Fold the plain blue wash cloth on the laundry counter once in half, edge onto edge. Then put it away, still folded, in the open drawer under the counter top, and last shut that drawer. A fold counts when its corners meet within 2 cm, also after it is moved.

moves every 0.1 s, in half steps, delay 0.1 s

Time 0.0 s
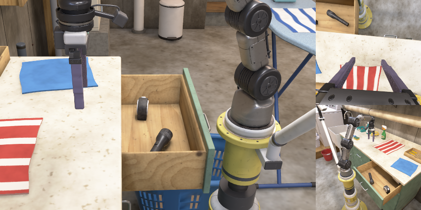C530 R467599427500600500509500400080e531530460

hold
R497502514
R490506534500498500500
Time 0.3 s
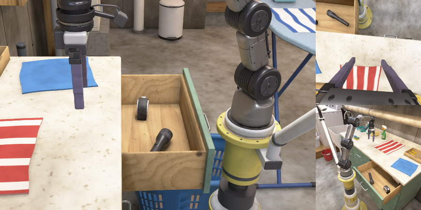C530 R466599427500600500509500400080e531530460

R483512561500496500500
R477518586500496500500
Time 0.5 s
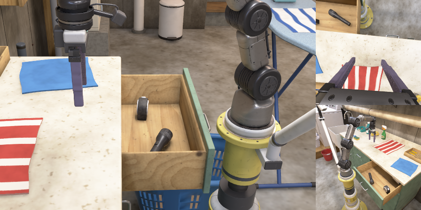C530 R465600432500600500510500401080e531530461

R471522604500494500500
R470524613500494500500
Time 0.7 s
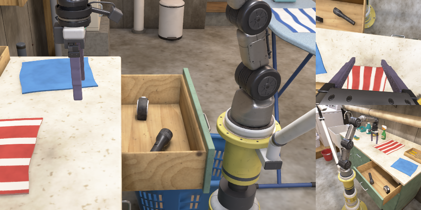C530 R462603442500600500512500401080e531529465

R468524617501494502500
R468524617503494501500
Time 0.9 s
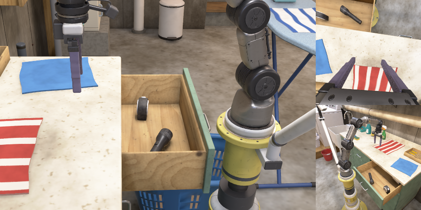C530 R459605455500600499514499401080e529529469

R468524617502494499500
R468524617500494500500
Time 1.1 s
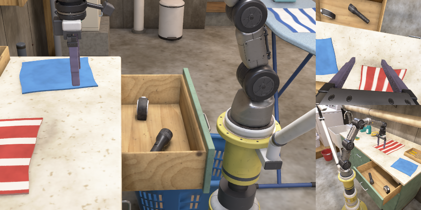C530 R456608468501600500517500401080e527530474

R468524617501494502500
R468524617503494501500
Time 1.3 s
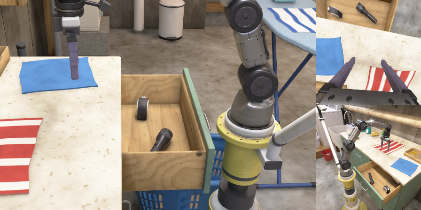C530 R452611481501600499519499402080e524532479

R468524617503494501500
R468524617501494502500
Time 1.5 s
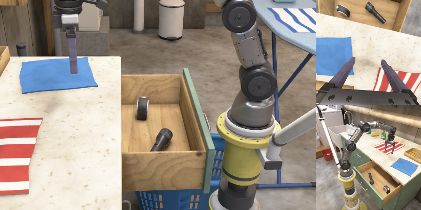C530 R449613494501600500521500402080e520534484

R468524617500494500500
R469524616502494499500
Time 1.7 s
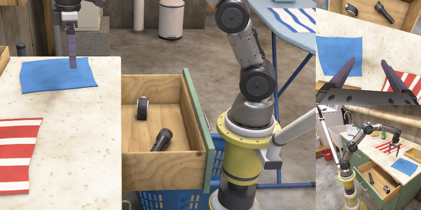C530 R445616507500600499524499403080e516538490

R471522611503494501500
R471520604501496502500
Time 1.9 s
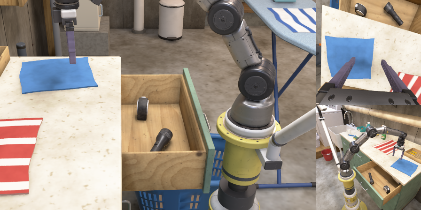C530 R442619520501600500526500403080e511543497

R478518583500496500500
R484514559
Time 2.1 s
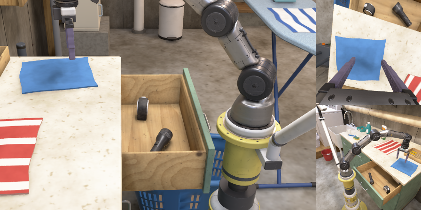C530 R439621531500600499527499404080e507548503

R489508532
R496502512
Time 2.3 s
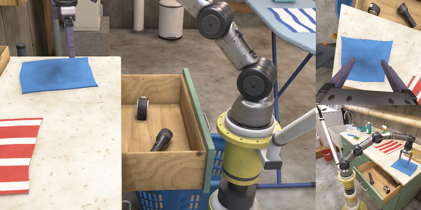C530 R438622536501600499528499404080e504552507

hold
hold
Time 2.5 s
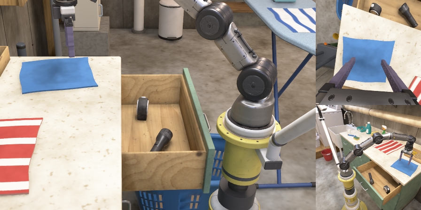C530 R437622537500600500528500404080e504554508

hold
hold
R486516497
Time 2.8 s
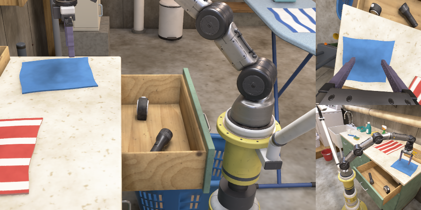C530 R437622537500600500528500404080e504553508

R472532491
R459548490500498500500
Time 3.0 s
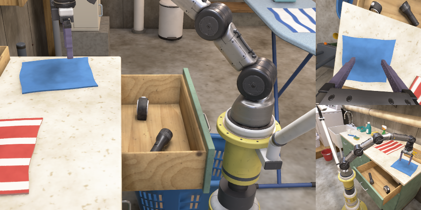C530 R435625536501600500528500404080e503555508

R452556489
R459558490
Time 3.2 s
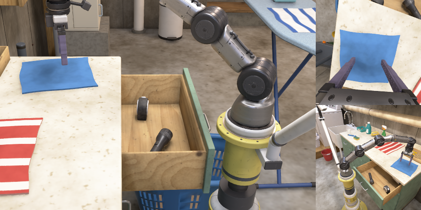C530 R430630535501600500529500404080e499559508

R470552492
R484540496
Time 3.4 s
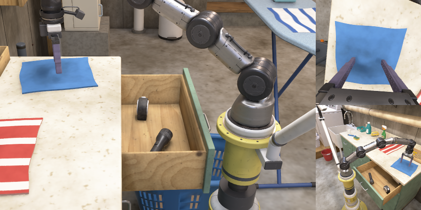C530 R426636534501600500529500404080e494566508

R495530499
R500514500
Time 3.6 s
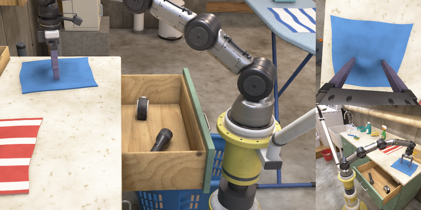C530 R425640534500600500529500404080e493569508

hold
hold
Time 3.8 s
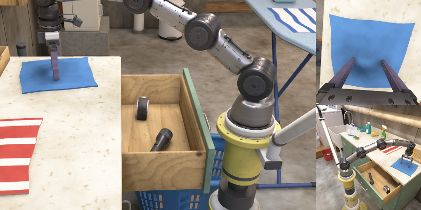C530 R425640534500600500529500404080e493569508

R502504499500500500490
R500502500500500500490
R500502500500500500490
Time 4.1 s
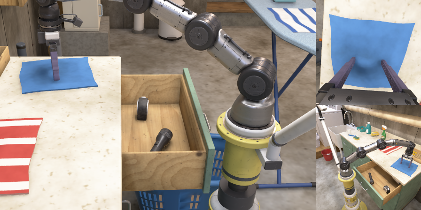C530 R425640534500600500529500404079e493569508

R502502499500500500490
R502502499500500500490
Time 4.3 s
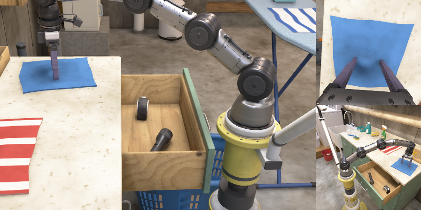C530 R425640534500600500529500404070e493569508

R500502500500500500490
R501502502500500500490
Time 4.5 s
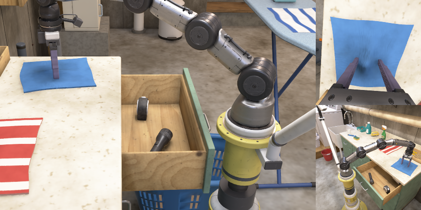C530 R425640534500600500529500404060e493569508

R501502502500500500490
R500502500500500500490
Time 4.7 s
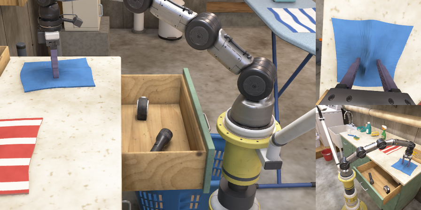C530 R425640534500600500529500404050e493569508

R500502500500500500490
R500502500499500498490
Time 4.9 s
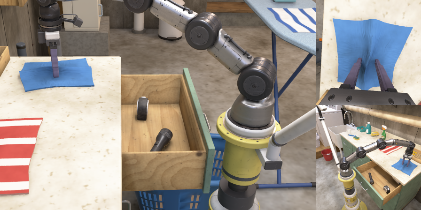C530 R425640534499600500529500404040e493569508

R502502499499500498490
R500502500500500500490
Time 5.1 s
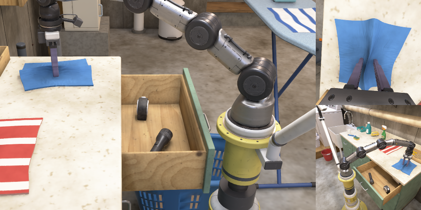C530 R425640534500600500529500404031e493569509

R500502500502500499490
R500502500502500499490
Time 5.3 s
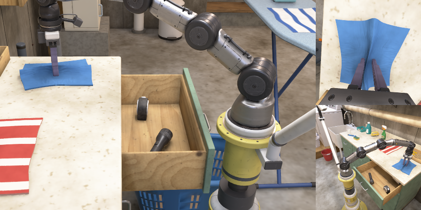C530 R425640534500600500529500404021e493569508

R500502500500500500494
R500502500500500500494
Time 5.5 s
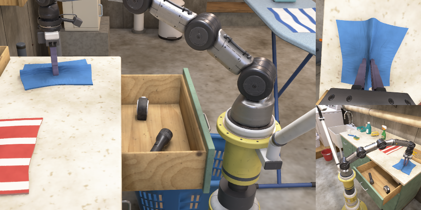C530 R425640534500600500529500404012e493569508

hold
hold
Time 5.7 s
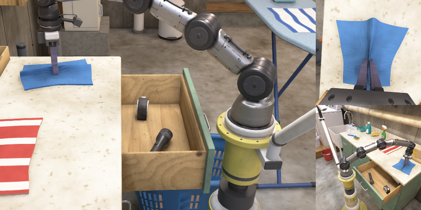C530 R425640534500600500529500404006e493569508

hold
R500502500500500500490
hold
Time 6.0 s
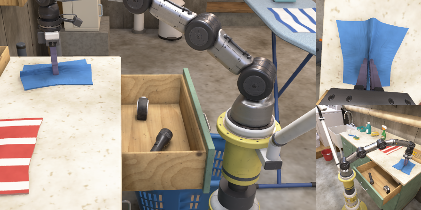C530 R425640534500600500529500404006e493569508

hold
R502480499508500505500
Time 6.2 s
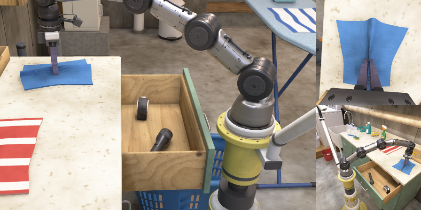C530 R425640534500600500529500404005e493569508

R502456499515500510500
R499432498524502513500
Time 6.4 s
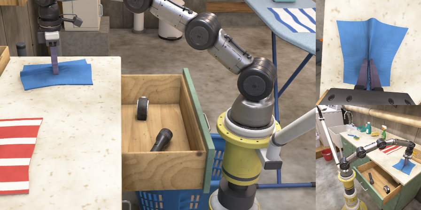C530 R425639534499600502529502404005e494567507

R501420497529502513500
R501414497527502514500
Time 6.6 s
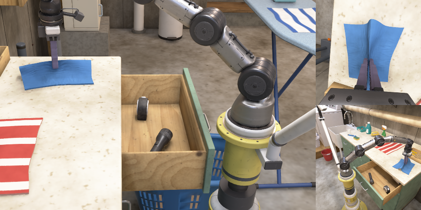C530 R425632534494599511528512405005e497560504

R502416496519502516500
R503426493503506517500
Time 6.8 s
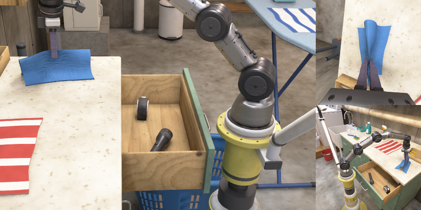C530 R425623533489597521526523406005e501553500

R505442492483510515500
R507468491468512517500
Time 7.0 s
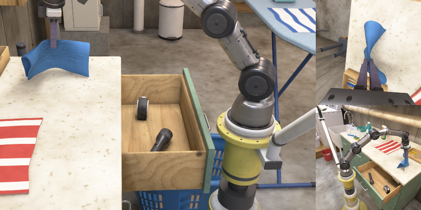C530 R426614532483596524523527407005e506548498

R506488490460514519500
R505502492465514516500
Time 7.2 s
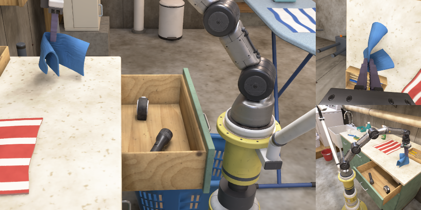C530 R426610532478597513517517403005e509545500

R503506493477510512500
R502506496488506507500
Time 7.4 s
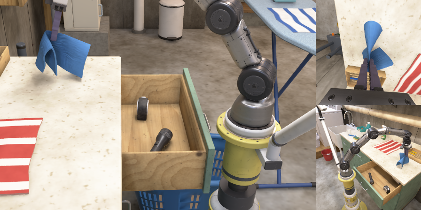C530 R427610531472596502511505401005e512544503

hold
hold
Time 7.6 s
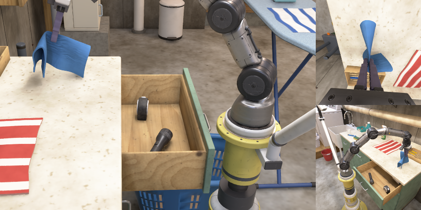C530 R427611530469595498509501400005e513543503

hold
hold
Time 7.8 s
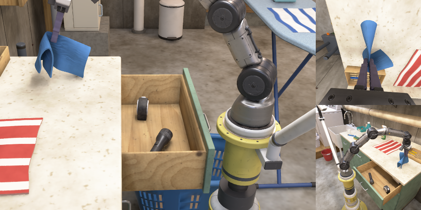C530 R427611530469595498509500400005e513543503

hold
R510510485499500498500
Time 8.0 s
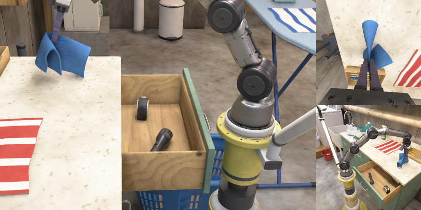C530 R427611530469595498509500400005e513543503

R521520469500500496500
R530526456500500496500
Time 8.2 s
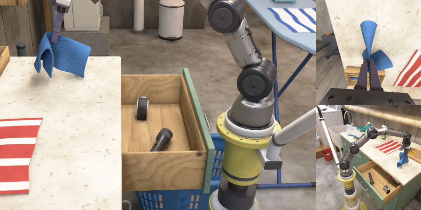C530 R428612529470595497509500400005e514543503

R533532450500500496500
R536534448503500493500
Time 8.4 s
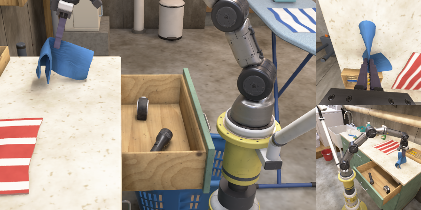C530 R431615524471596498509500400005e516540500

R539532449508500493500
R540528450514500492500
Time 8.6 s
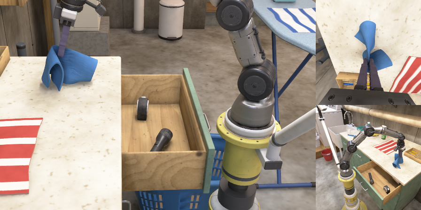C530 R435619518473596499509501400005e518538497

R542528449522502489500
R543526451526502489500
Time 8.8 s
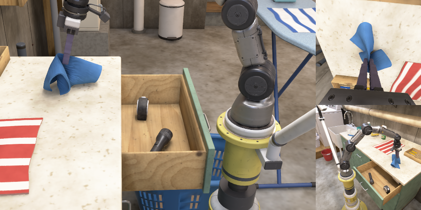C530 R439622513476597504509506401005e521536493

R543526451529502490500
R541526455534504491500
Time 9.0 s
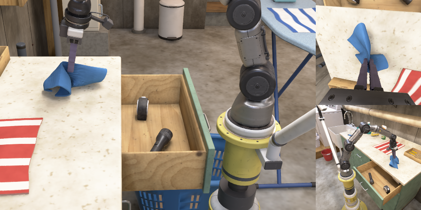C530 R444625507480597513509515402005e522535487

R534524459540504493500
R527522463543504493500
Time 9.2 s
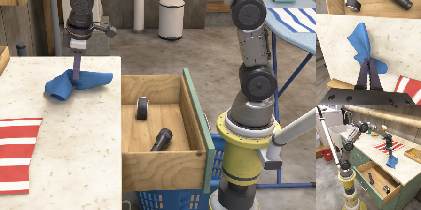C530 R449628502484595526508527404005e523535482

R524522467544504495500
R522520471543504498500
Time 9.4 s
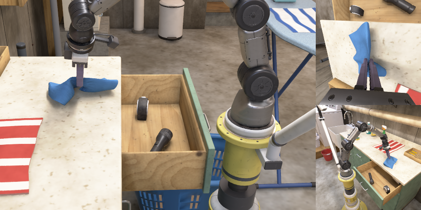C530 R452630498487590541508542410005e522536476

R521518469543504498500
R519520465543506498500
